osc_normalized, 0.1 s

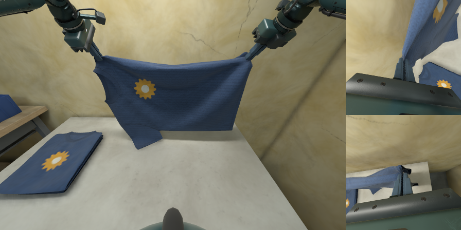R 641 -313 1258, 60 18 -78, 11 -98 -14, 3. L 644 305 1257, 61 0 -79, -79 0 -61, 3. Base. Head 0 34. Camera 118 0 1326, 82 0 -57, 0 -100 0

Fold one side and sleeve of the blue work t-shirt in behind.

[0.024, -0.001, 0.077, 0.005, -0.055, 0.006, 1.00, 0.024, 0.000, 0.076, -0.001, -0.053, -0.001, 1.00, 0.000, 0.000, 0.000, 0.000, 0.000]
